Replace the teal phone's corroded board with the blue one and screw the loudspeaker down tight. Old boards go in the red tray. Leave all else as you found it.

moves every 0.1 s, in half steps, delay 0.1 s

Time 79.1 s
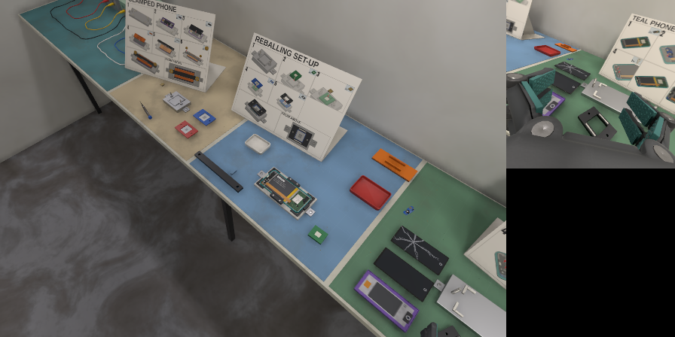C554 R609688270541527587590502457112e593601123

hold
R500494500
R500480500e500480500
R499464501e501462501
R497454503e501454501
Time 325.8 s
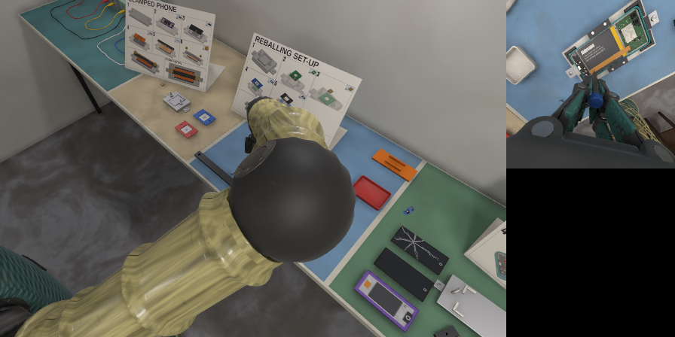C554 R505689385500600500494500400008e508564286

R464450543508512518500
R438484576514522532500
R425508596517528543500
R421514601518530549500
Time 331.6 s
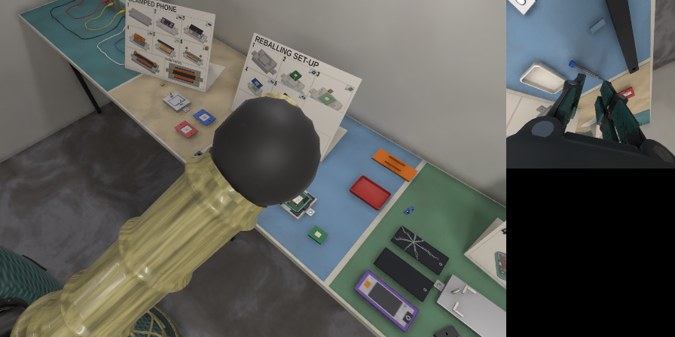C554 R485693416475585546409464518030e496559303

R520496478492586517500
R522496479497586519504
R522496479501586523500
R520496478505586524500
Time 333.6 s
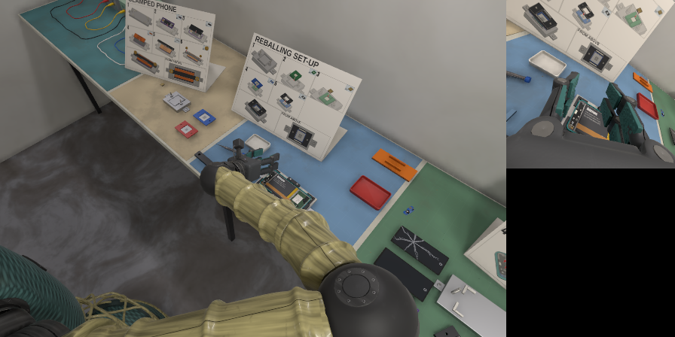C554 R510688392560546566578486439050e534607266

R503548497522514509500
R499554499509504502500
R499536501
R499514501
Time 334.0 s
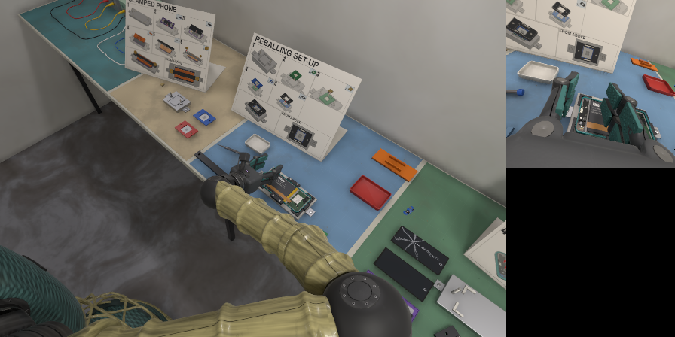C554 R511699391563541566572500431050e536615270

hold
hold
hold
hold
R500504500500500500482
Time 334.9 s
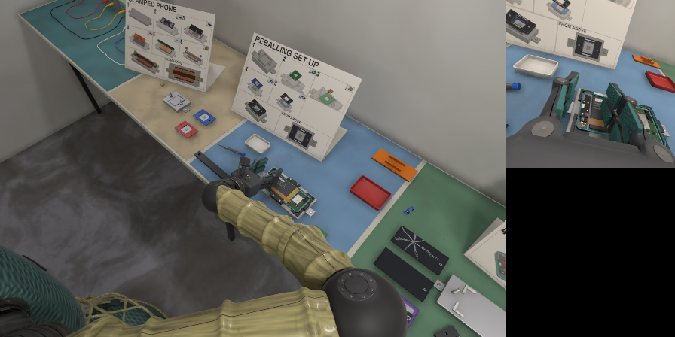C554 R511701391564541566572500430050e536616271

R500508500
hold
hold
hold
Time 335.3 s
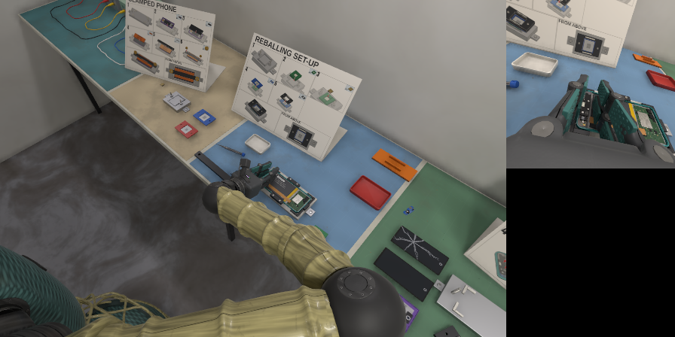C554 R511702391564541566572500430020e536616271

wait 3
R497500500
R497502500
hold
R500502500
hold
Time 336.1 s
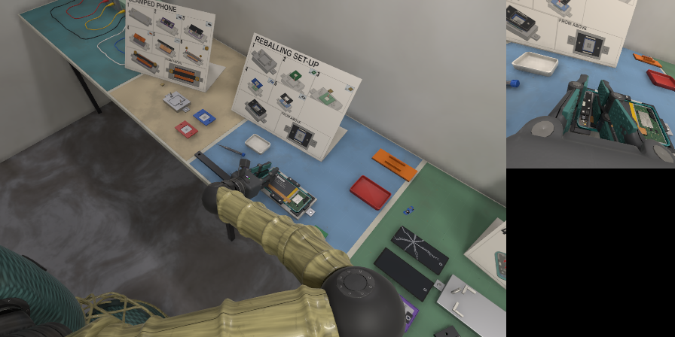C554 R511703391563541566572500430020e536616272

R500502500
hold
hold
hold
R497502500
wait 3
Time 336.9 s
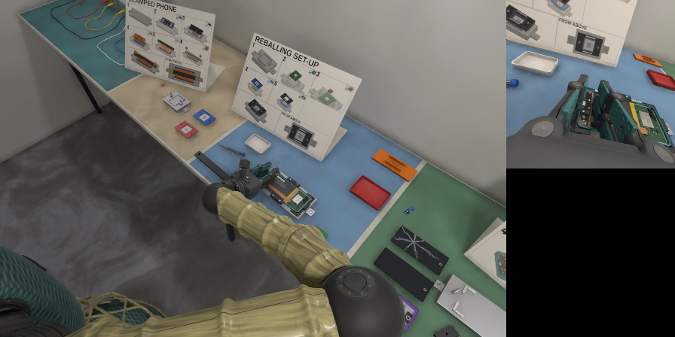C554 R511703391564540566572500430020e536616272

hold
R500502500500500500492
hold
hold
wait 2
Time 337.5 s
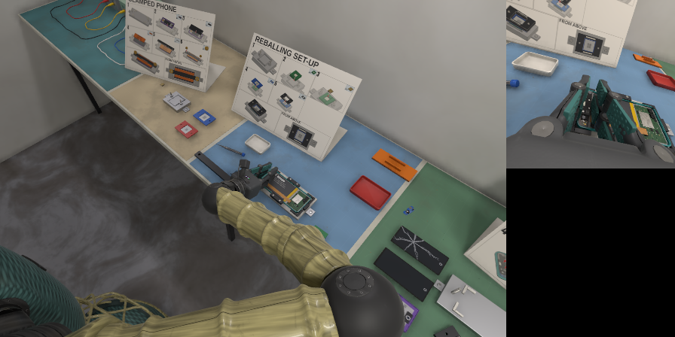C554 R511703391564540566572500430014e536617272

hold
hold
R499502499
R497500500
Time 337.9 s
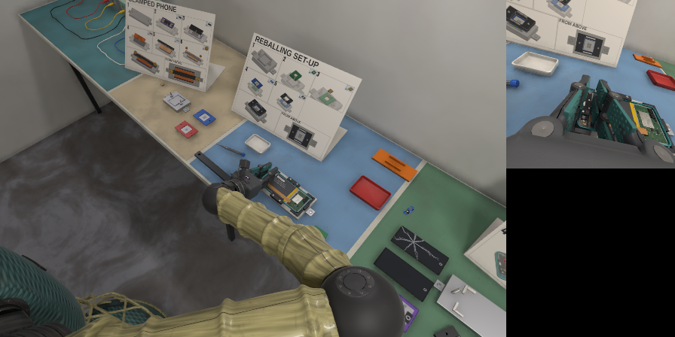C554 R511703391564540566572501430014e536617272

R497500500
hold
hold
hold
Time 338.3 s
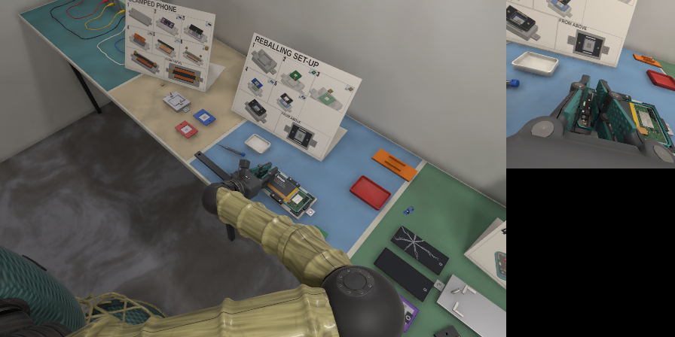C554 R511703391564540566572500430014e536616272

hold
hold
R497498500
hold
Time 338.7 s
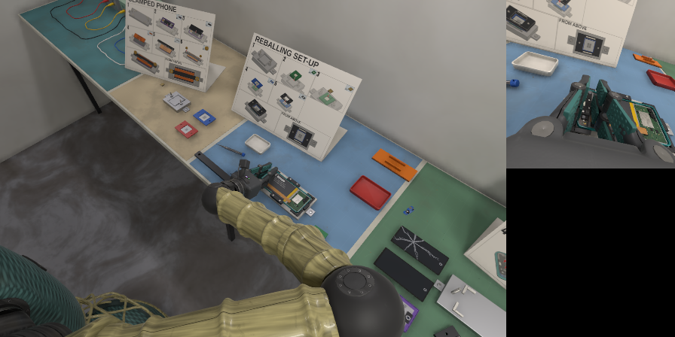C554 R511703391564540566572500430014e536616272

hold
hold
hold
hold
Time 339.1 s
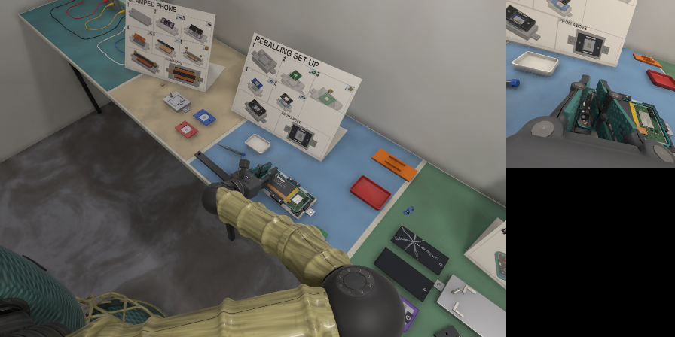C554 R511703391564540566572500430014e536616272

hold
hold
hold
hold
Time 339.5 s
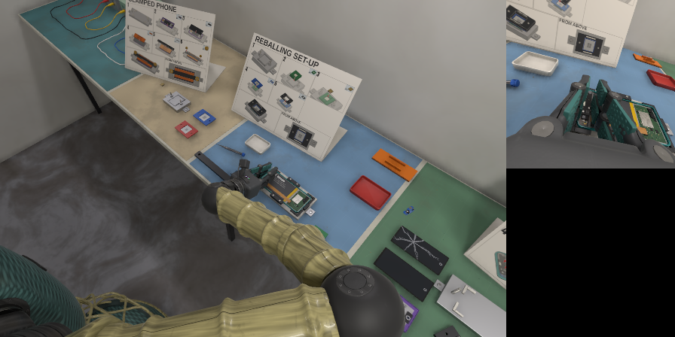C554 R511703391564540566572500430014e536616272

hold
hold
R499496499
hold
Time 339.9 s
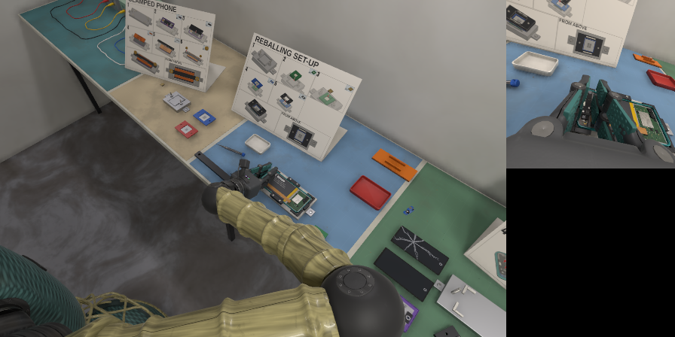C554 R511703391564540566572500430014e536616272

hold
hold
hold
R499498501
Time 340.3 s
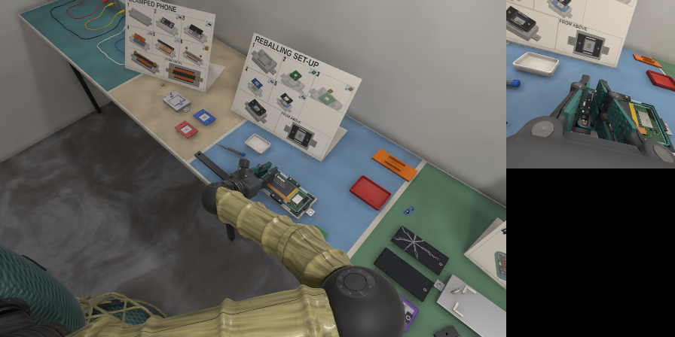C554 R511703391564540566572500430014e536616272

R499494501
R500492500
R500492500
R499492499
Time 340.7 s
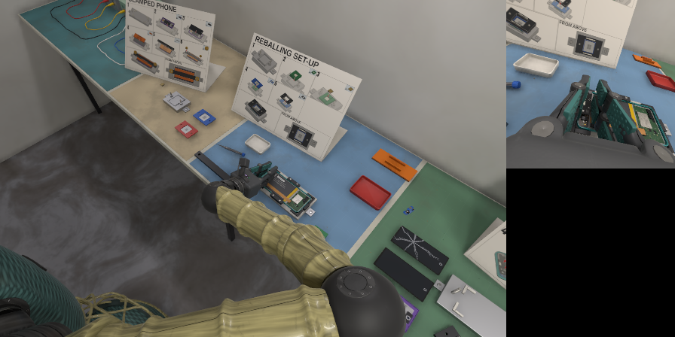C554 R511702391564540566572500430014e536616271

R497490500
R499492501
hold
hold
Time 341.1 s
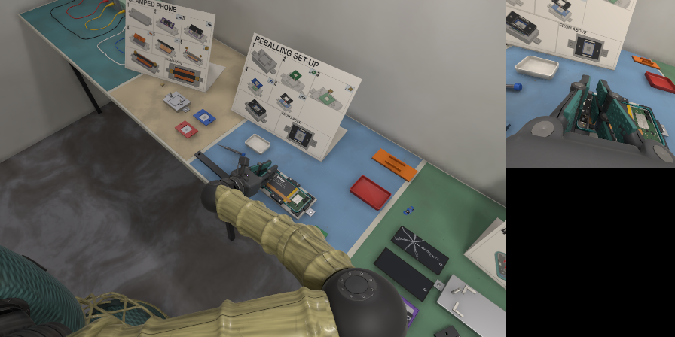C554 R510700391564540566572500430014e536615271

hold
R487494520
R475490542
R468496558
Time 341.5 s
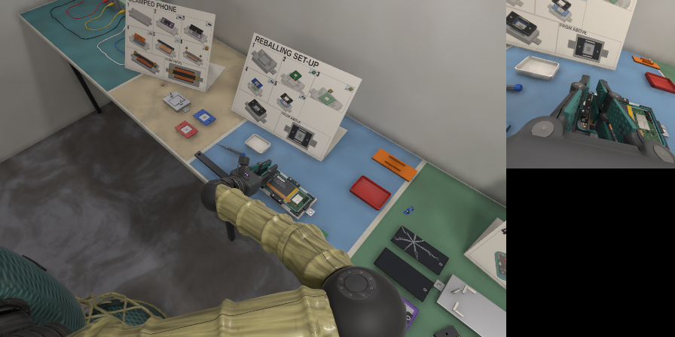C554 R509699394564540566572500430014e534614276

R470506559
R477514549
R483518536
R491524519
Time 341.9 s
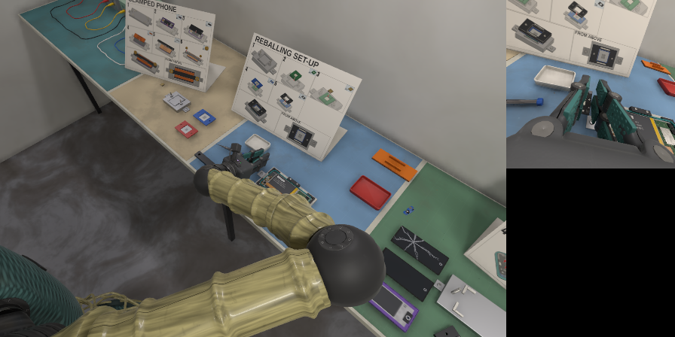C554 R504701406564540566572500430014e531614290

R496526507
R499518501
hold
hold
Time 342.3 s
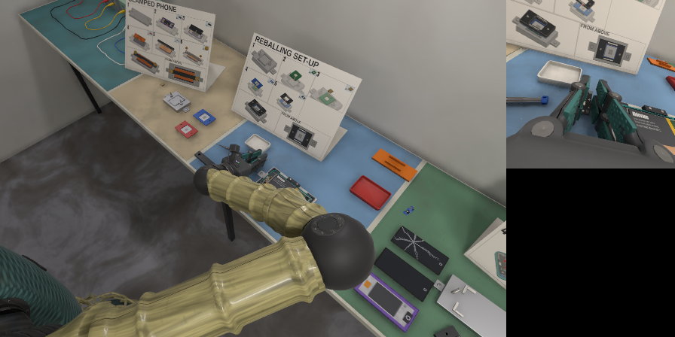C554 R503706408564540566572500430014e531616293

R499498499
hold
hold
hold
hold
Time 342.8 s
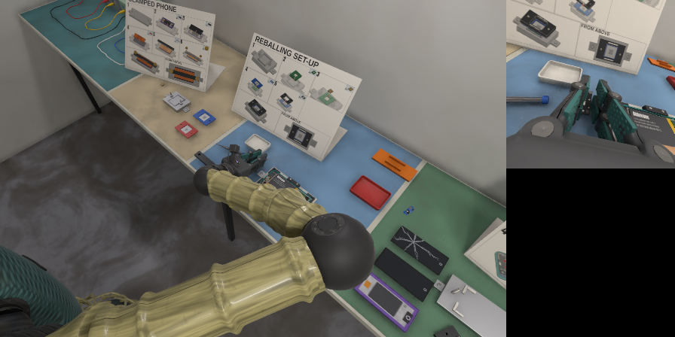C554 R503705407564540566572500430014e531616293

hold
R500502500
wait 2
R497500500
R497502500
hold
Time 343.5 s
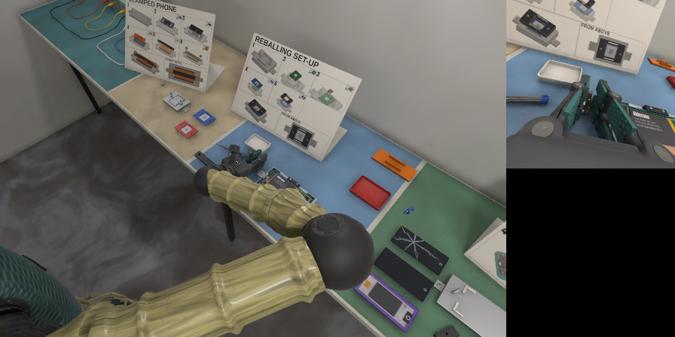C554 R503706407564540566572500430014e531616293

hold
R500500500
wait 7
R500502500
hold
hold
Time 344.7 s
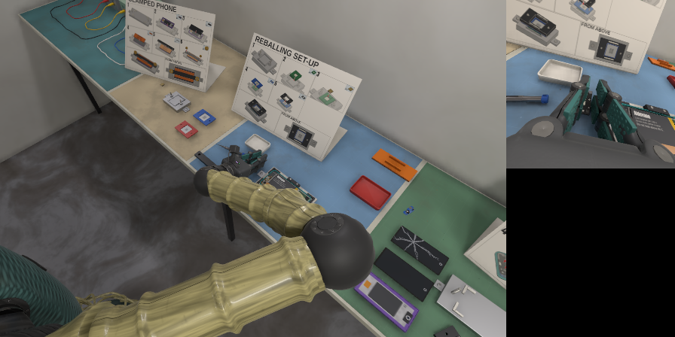C554 R503706407564540566572500430014e531616293

R497500500
hold
hold
hold
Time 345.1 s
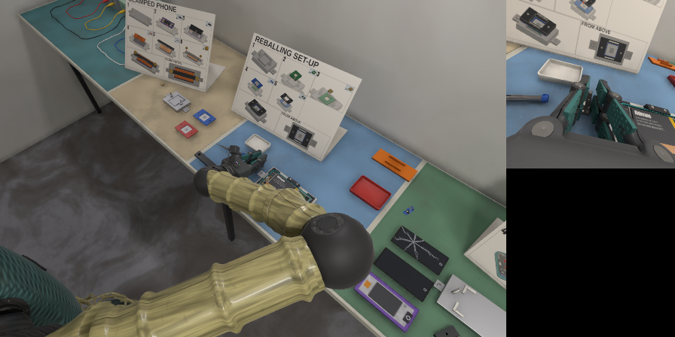C554 R503707407564540566572500430014e531616293

hold
hold
hold
R500500500
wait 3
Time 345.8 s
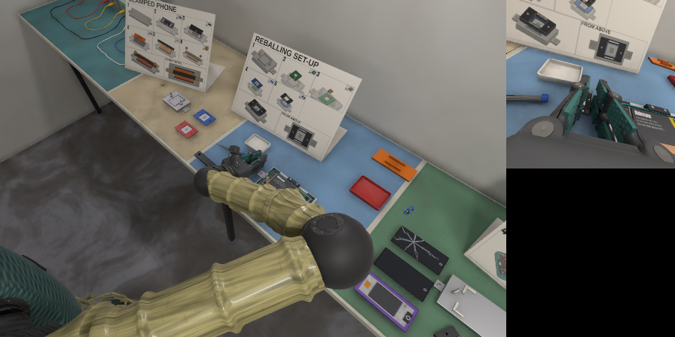C554 R503707407564540566572500430014e531616293

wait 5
R499502501
hold
hold
R499500499
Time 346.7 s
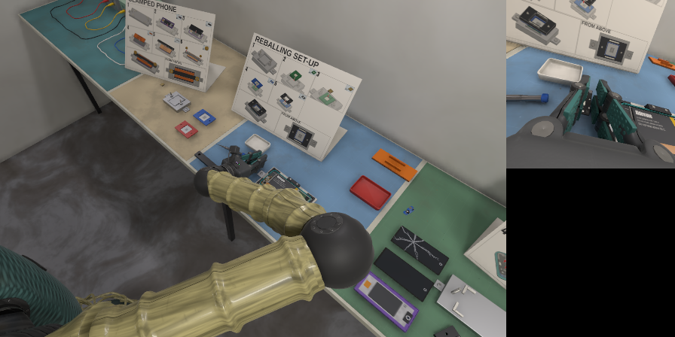C554 R503707408564540566572500430014e531617294

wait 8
R500502500
hold
hold
hold
hold
R499500499
R497498500500500500512
hold
hold
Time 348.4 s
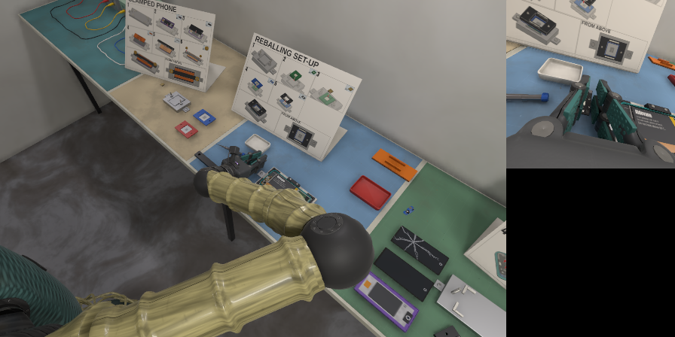C554 R502707407564540566572500430019e531617294

hold
hold
hold
R499478499
R499456499500502503503
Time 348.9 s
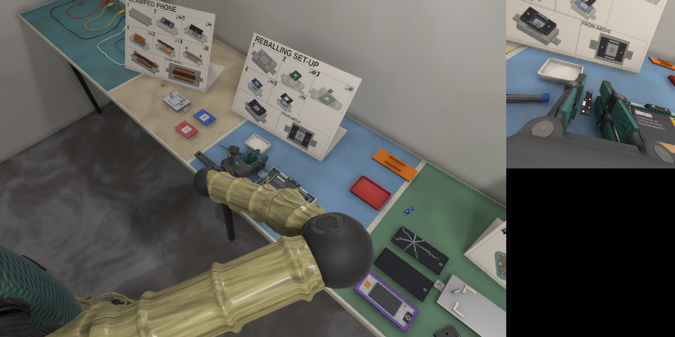C554 R502706407564540566572500430026e531616293

R501452493496510513500
R507464487493522526509
R509476478489540541500
R510484471487558553506
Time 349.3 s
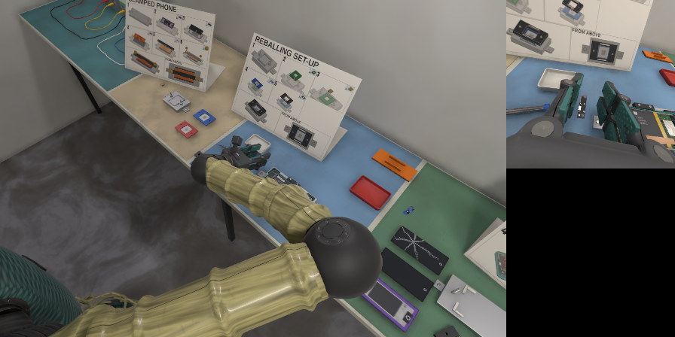C554 R504698404565555553558509419035e531611288

R510486466484568550500
R510486466482574543506
R510484466480582533500
R510484466478584524506
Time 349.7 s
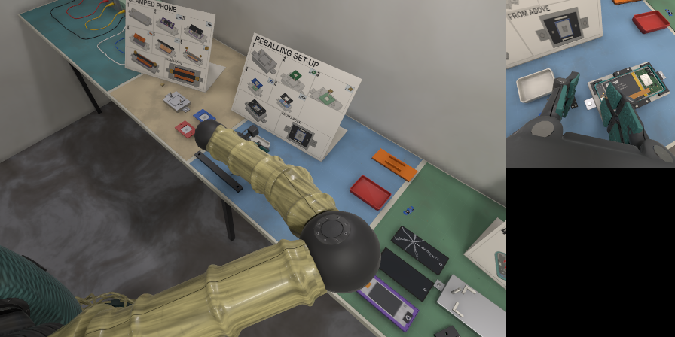C554 R506695397559580510504510401048e529608293

R508484464476586511500
R510486463473586503505e460468572
R509492467471578493500e442436580
R506496473474566487500e433430582
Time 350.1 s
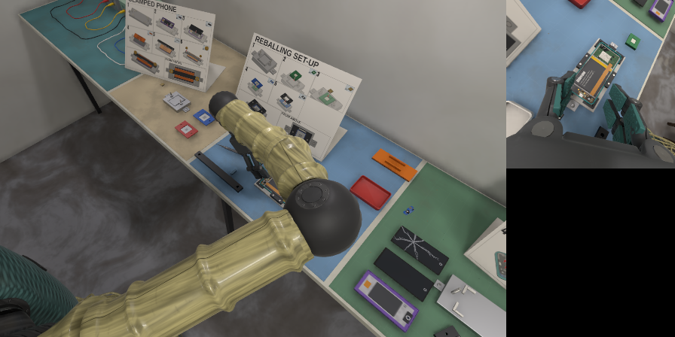C554 R508692389547579462446493416060e521601307

R504518484483540489500e445452566
R503538494493516493500e464478545
R503532497497504497500e483494525
Re495498509
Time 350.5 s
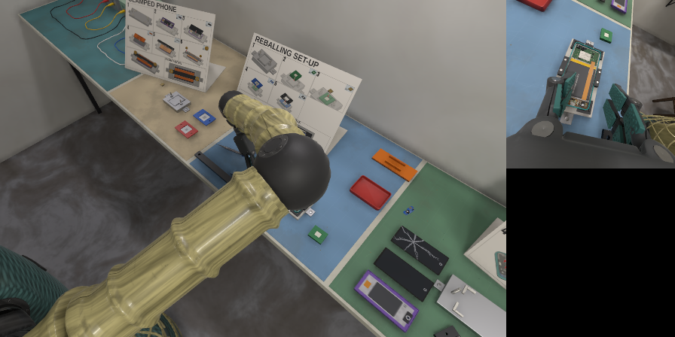C554 R509698387543573447431489429060e513595317

hold
hold
hold
hold
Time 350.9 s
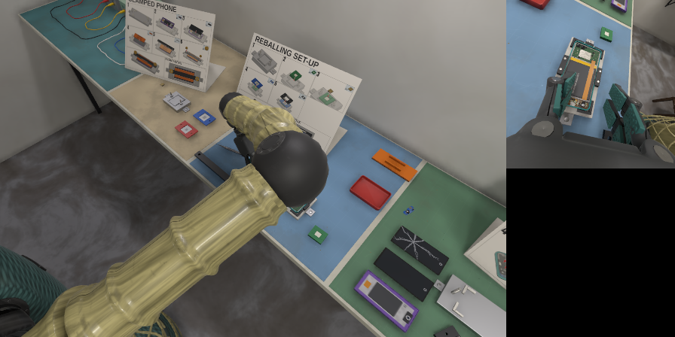C554 R509698387543573448431489428060e513595317

hold
R499504501500500500476
R500508503500500500460
R500512503500500500460
R499512501500498500469
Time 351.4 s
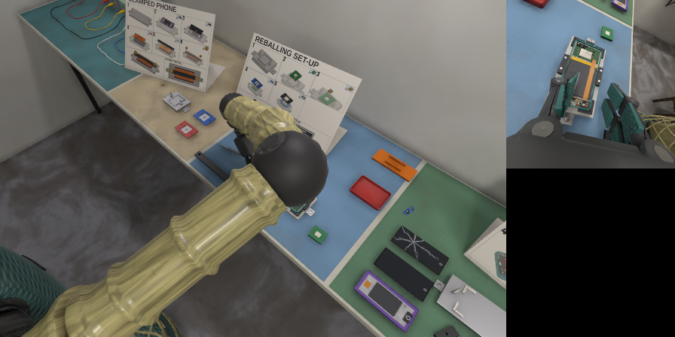C554 R509699387543573448431489428031e512596318

R499514501
R499516501
R499512499
R499506499
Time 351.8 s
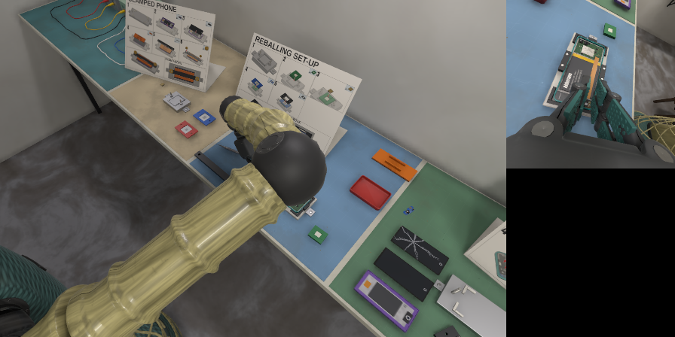C554 R509702387543573448432489428013e512597319

hold
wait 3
R500500500
R500502500
hold
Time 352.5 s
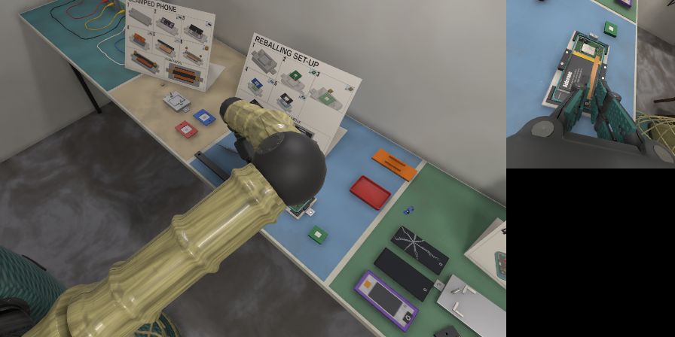C554 R509703387543573448432489428013e512597319

R500502500
hold
R500502500
R499502501
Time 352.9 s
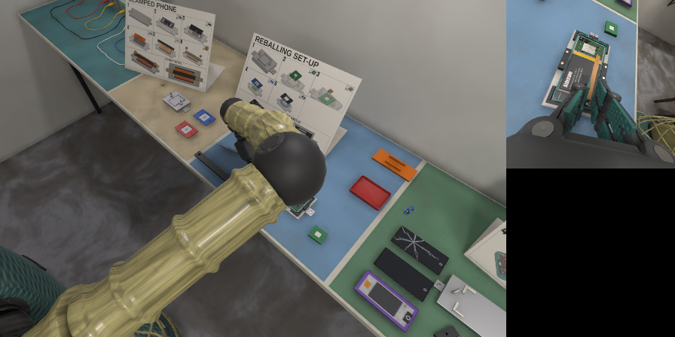C554 R509703387543573448432489428013e512598319

hold
hold
R499502499500500500495
hold
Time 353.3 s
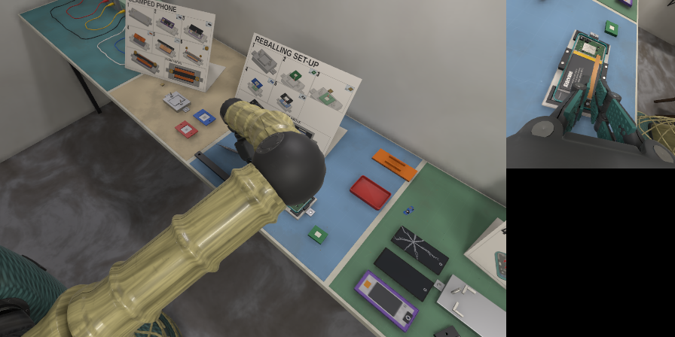C554 R509704387544573448432489428013e512598319

hold
hold
R500500503500500500497
hold
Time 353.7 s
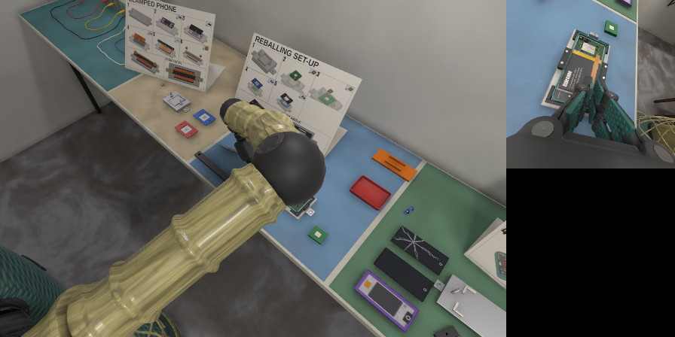C554 R509704387544573448432489428005e512598319

hold
R499500501
R497498500
hold
R497496500
hold
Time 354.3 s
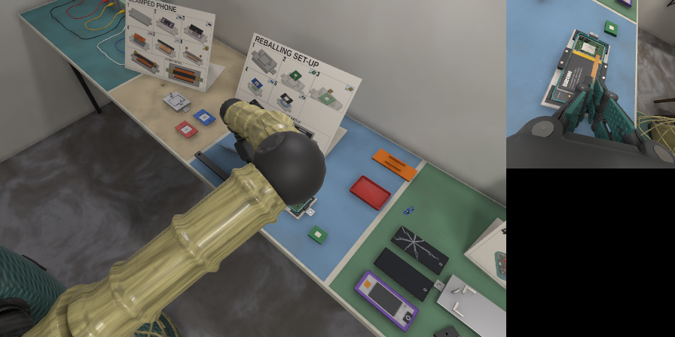C554 R509704387544573448432489428005e512598319

R497496500
R497496500
R499494501
R499492501
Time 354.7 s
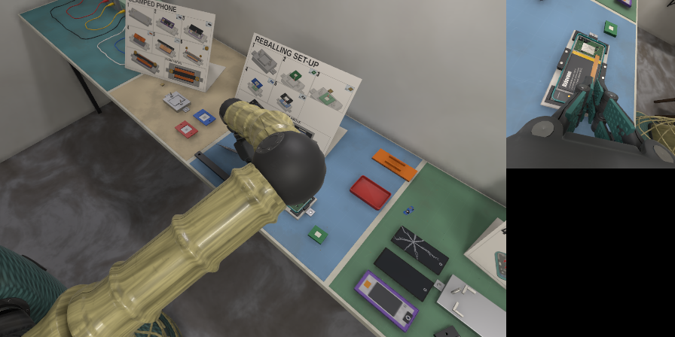C554 R509703387544573448432489428005e512597319

R499492501
R497492500
R499490499
hold
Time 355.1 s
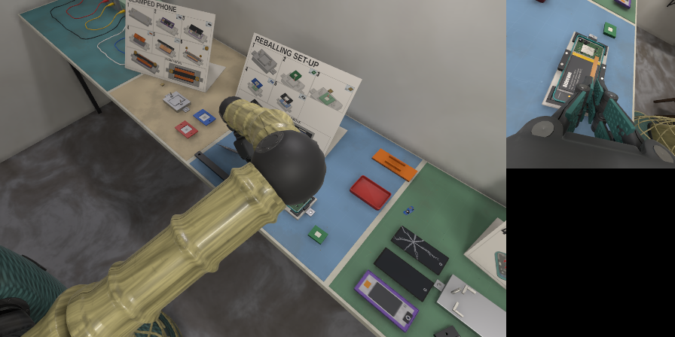C554 R509702387544573448432489428005e512596319

hold
hold
R511470500501498501500
R528444496501496501500e495456473
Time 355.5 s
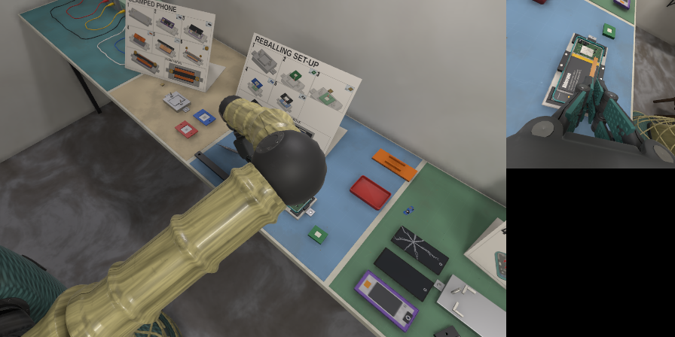C554 R509701387544573448432489428005e513595317

R568450492501488501500e496448463
R604476490503478503500
R625490488503474503500
R631492485501474501500
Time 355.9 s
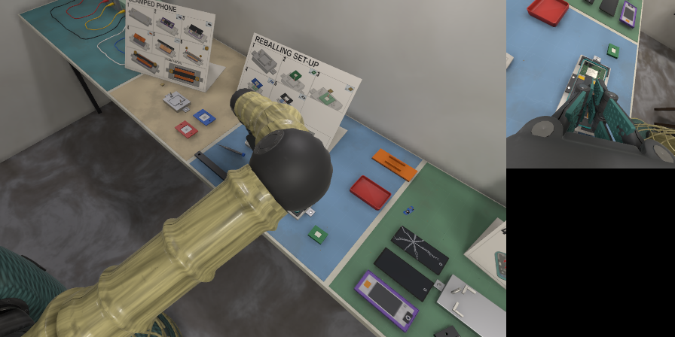C554 R526692385548575454441489420005e515588307

R627488486503474500500
R624486486501472499500
R627490486501472499500
R628490488501472499500
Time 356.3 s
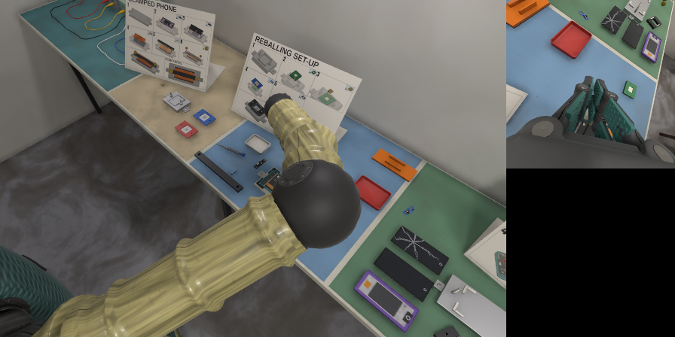C554 R554690382555576465457489410005e521590295

R628490485500472497500
R625488485500472494500
R621494487500474494500
R610506490500476494500
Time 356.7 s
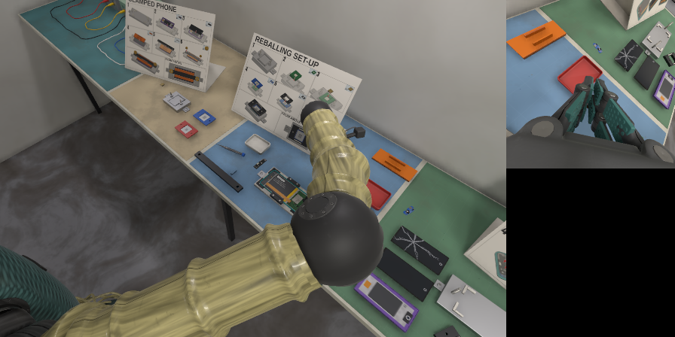C554 R578688380561575475473490404005e525592287

R569532493500484494500
R525550496
R503534500
R499510501500498500507
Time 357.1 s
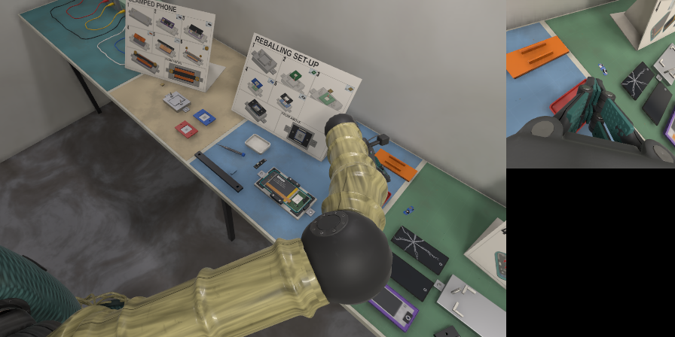C554 R594695378565574482484489402000e528598285

hold
hold
hold
hold
